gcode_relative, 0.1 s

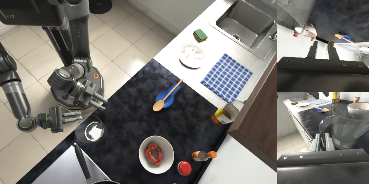R 566 225 990, -21 95 -23, 98 21 1, 14. L 541 349 1076, 30 75 -59, -95 24 -19, 28. Camera 797 419 1779, -41 12 -91, 6 99 10

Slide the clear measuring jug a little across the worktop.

T1 G91 G1 X0.1 Y-0.1 Z0.0 A0.0 B0.0 C0.0 S0.0
T2 G91 G1 X-5.4 Y21.3 Z-4.6 A-0.8 B-1.8 C1.0 S27.9
